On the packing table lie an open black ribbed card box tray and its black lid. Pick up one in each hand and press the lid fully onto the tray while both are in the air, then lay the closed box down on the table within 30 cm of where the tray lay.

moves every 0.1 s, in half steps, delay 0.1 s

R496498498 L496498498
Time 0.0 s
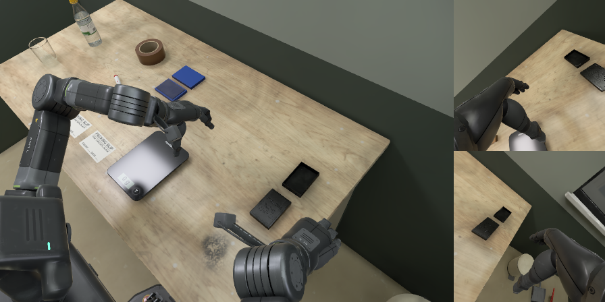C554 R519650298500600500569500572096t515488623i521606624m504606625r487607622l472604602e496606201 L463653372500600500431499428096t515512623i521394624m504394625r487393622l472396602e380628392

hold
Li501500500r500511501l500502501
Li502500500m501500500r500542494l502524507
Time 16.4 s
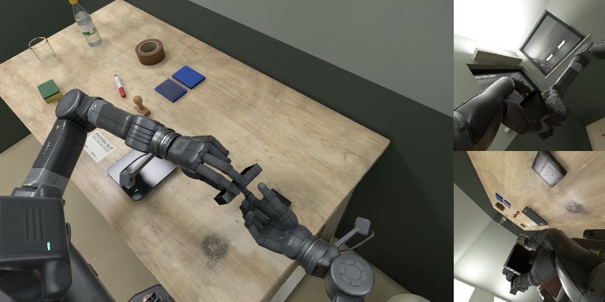C554 R499636323439446558461584537057t517496625i521595625m505543614r489545615l480538594e517631209 L489629323576553461461584538059t515493625i524420625m506420625r490457556l478458551e384646397

R497498501
hold
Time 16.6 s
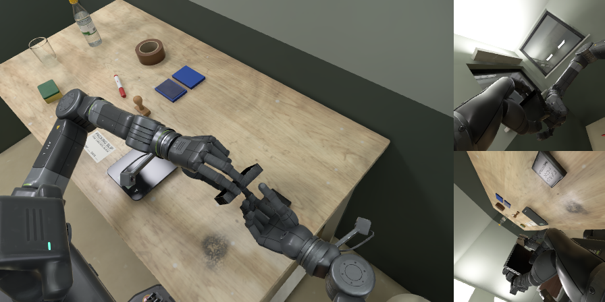C554 R499636323439446558461584537057t517496625i521595625m505543614r489545615l480538594e517631209 L489629323576553461461584538059t515493625i524420625m506420625r490457556l478458551e384646397

hold
hold
R490492506500502500500
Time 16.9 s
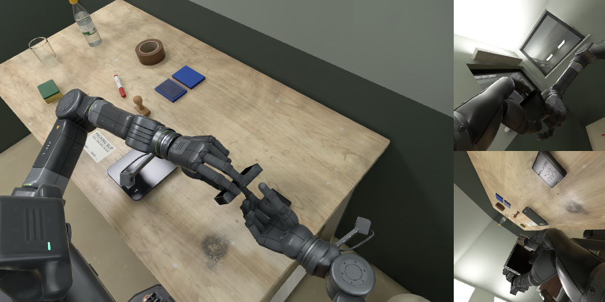C554 R499636323439446558461584537057t517496625i521595625m505543614r489545615l480538594e517631209 L489629323576553461461584538059t515493625i524420625m506420625r490457556l478458551e384646397

R481486511
R478482514500502500500
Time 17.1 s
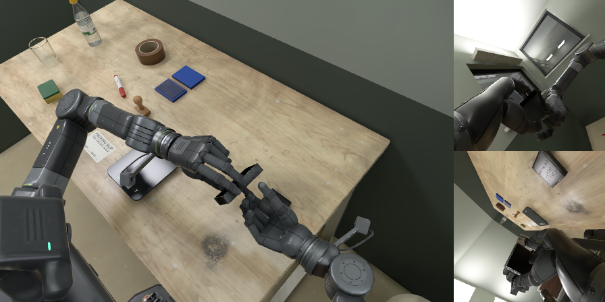C554 R499635323439446558461584537057t517496625i521595625m505543614r489545615l480538594e517631209 L489629323576553461461584538059t515493625i524420625m506420625r490457556l478458551e384646397

R481484511
R488490506
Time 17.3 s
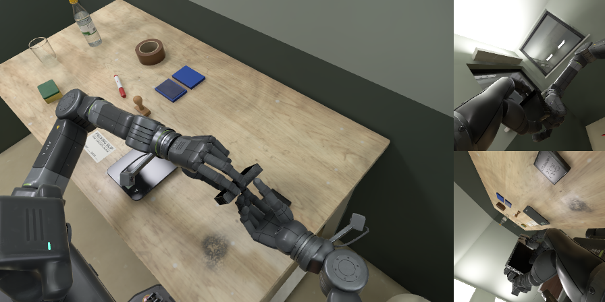C554 R497634325440446559461584538057t517496625i521595625m505543614r489545615l480538594e517630210 L489629323576553461461584538059t515493625i524420625m506420625r490457556l478458551e384646397

hold
hold
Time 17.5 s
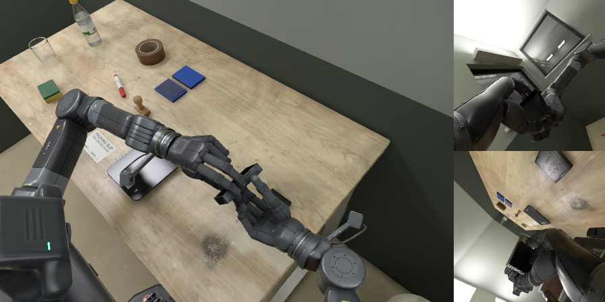C554 R496633325440446559461584538057t517496625i521595625m505543614r489545615l480538594e517629210 L489629323576553461461584538059t515493625i524420625m506420625r490457556l478458551e384646397

R497498501
hold
Rt501508501i500496500
Rt501509501i501496500
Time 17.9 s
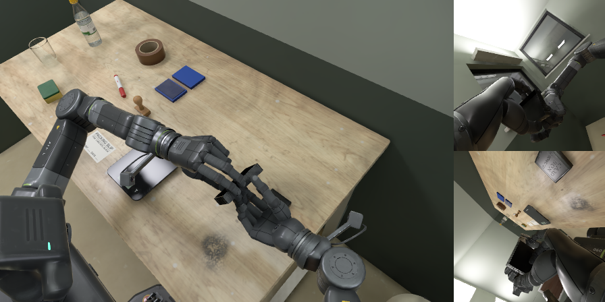C554 R496633325440446559461584538057t517496625i521595625m505543614r489545615l480538594e517629210 L489629323576553461461584538059t515493625i524420625m506420625r490457556l478458551e384646397

Rt501509501i501496500
Rt501509500i501496500
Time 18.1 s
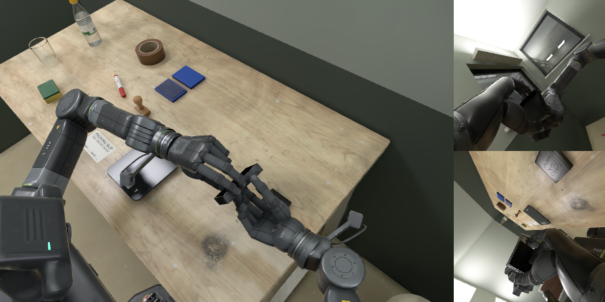C554 R496633325440446559461584538052t518500625i521592625m505543614r489545615l480538594e517629210 L489629323576553461461584538059t515493625i524420625m506420625r490457556l478458551e384646397

Rt501509500i500496500
Rt500509500i500496500
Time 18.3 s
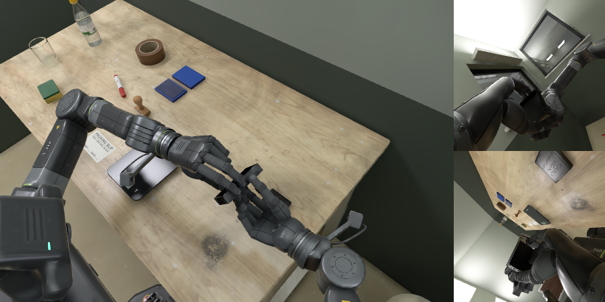C554 R496633325440446559461584538044t518507626i522589625m505543614r489545615l480538594e517629210 L489629323576553461461584538059t515493625i524420625m506420625r490457556l478458551e384646397

Rt499509500i500496500
Rt499509499 Lt499486499m501505499
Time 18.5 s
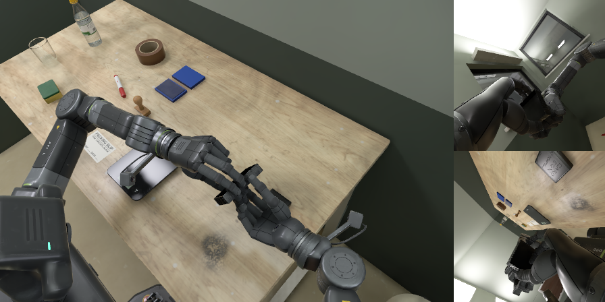C554 R496633325440446559461584538040t519510626i522587625m505543614r489545615l480538594e517629210 L489629323576553461461584538059t516494625i524420625m506420625r490457556l478458551e384646397

Ri500497500
Rt500508500
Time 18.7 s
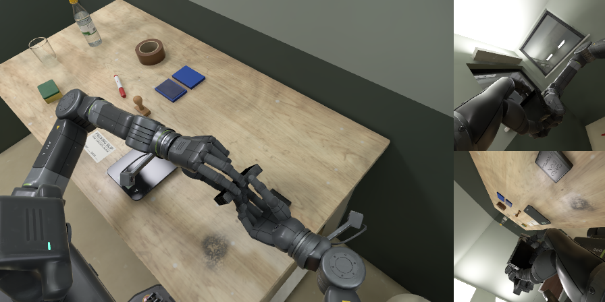C554 R496633325440446559461584538038t518511626i522586625m505543614r489545615l480538594e517629210 L489629323576553461461584538059t516494625i524420625m506420625r490457556l478458551e384646397

hold
hold
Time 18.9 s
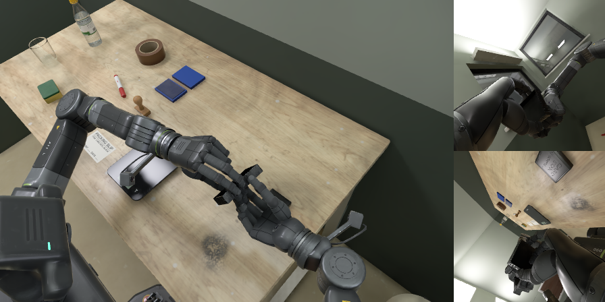C554 R496633325440446559461584538038t518511625i522586625m505543614r489545615l480538594e517629210 L489629323576553462461584538059t516494624i524420625m507420625r490457556l478458551e384646397

hold
Lt499489500i499504500m500504500
Lt499496500i500501500m500501500
Lt500501500i500499500m500499500
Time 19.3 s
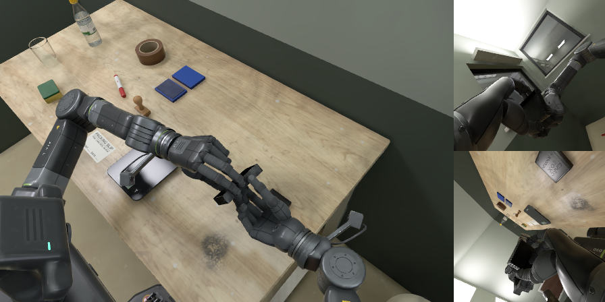C554 R496633325440446559461584538038t518511626i522586625m505543614r489545615l480538594e517629210 L489629323576553461461584538059t516494624i524420625m507421625r490457556l478458551e384646397

Lt500501500i500498500m500498500
Lt500501500i500498500m500497500
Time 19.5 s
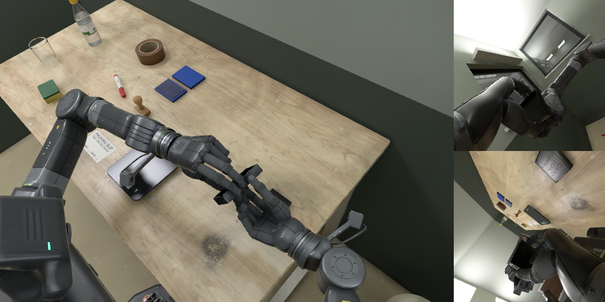C554 R496633325440446559461584538038t518512626i522586625m505543614r489545615l480538594e517629210 L489629323576553461461584538061t516496624i524420625m507420625r490457556l478458551e384646397

Lt500501500i500497500m500497500
Lt500504500i500493500m500493500r500501501l500501501
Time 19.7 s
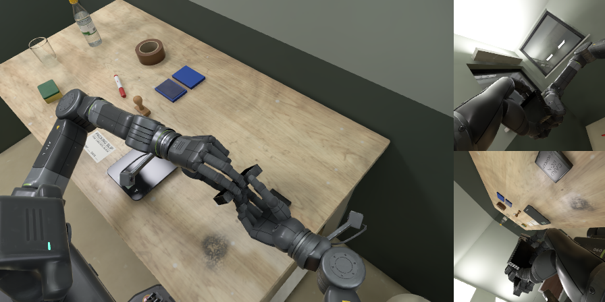C554 R496633325440446559461584538037t518512626i522586625m505543614r489545615l480538594e517629210 L489629323576553461461584538063t516497624i524419625m507419625r490457556l478458551e384646397

Lt499509500i500486500m500487500r500501502
Lt499509500r500502506l501502505
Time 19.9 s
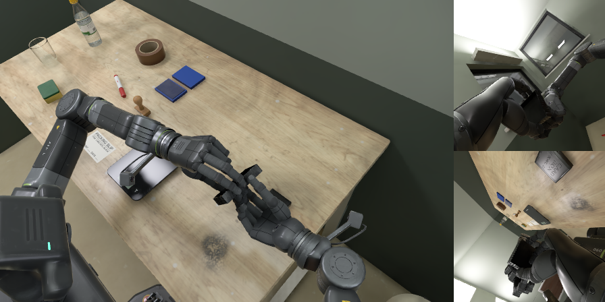C554 R496633325440446559461584538037t518512626i522587625m505543614r489545615l480538594e517629210 L489629323576553461461584538067t516499624i524417625m507417625r490457556l478458551e384646397

Lt499503500r500501504l501501504
L495496502t500497500
